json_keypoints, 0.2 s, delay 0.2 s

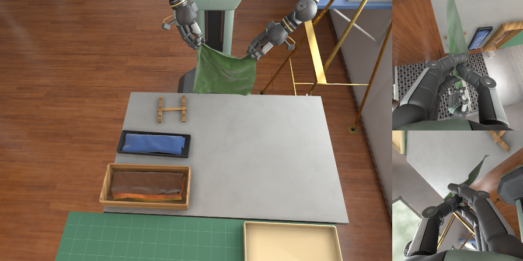R 586 -47 1131, 27 41 -87, -61 -62 -49, 0, tips 0 0 143, 23 -8 143, 0 12 151, -23 -5 143. L 568 170 1068, 21 -69 -69, 96 3 26, 0, tips 0 5 144, 23 8 143, 0 -8 150, -23 4 143. Base. Camera 1451 35 1870, -54 -7 -84, -7 100 -4
{"right": {"points": [552.9, -95.9, 1235.8, 591.8, -40.6, 1136.2, 579.5, -53.0, 1126.5], "thumb": [0.0, 0.4, 142.5], "index": [23.0, -7.6, 142.9], "middle": [0.0, 11.8, 150.7], "ring": [-23.0, -4.5, 143.0]}, "left": {"points": [543.2, 253.3, 1151.2, 577.9, 170.6, 1070.9, 558.7, 170.0, 1065.6], "thumb": [0.0, 5.5, 144.0], "index": [23.0, 7.9, 142.8], "middle": [0.0, -8.1, 149.6], "ring": [-23.0, 3.6, 143.1]}, "base": [0.0, 0.0, 0.000]}

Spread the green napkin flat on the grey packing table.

{"right": {"points": [543.5, -86.6, 1226.3, 587.0, -40.5, 1123.8, 571.1, -49.3, 1115.1], "thumb": [0.0, 10.6, 136.7], "index": [23.0, -7.2, 142.8], "middle": [0.0, -8.8, 141.9]}, "left": {"points": [535.3, 251.1, 1171.5, 575.8, 180.7, 1082.6, 556.8, 180.1, 1076.6], "thumb": [0.0, -8.2, 137.1], "index": [23.0, 8.3, 142.5], "middle": [0.0, 8.6, 142.5], "ring": [-23.0, 3.8, 143.5]}, "base": [0.2, -0.1, 0.000]}
